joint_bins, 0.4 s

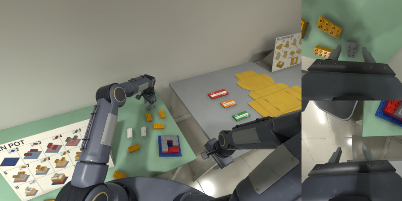R joints -17 21 -34 138 -22 21 66, 290 -263 91, 0 0 -100, 86 50 0, 66. L joints -6 75 9 46 -31 66 -23, 650 85 42, 0 0 -100, 72 69 0, 66. Torso joints 506. Base. Camera 52 8 759, 67 7 -74, 10 -99 0

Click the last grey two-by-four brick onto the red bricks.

128 128 128 128 128 128 128 154 129 138 127 121 127 125 125 61 128 128 128 128
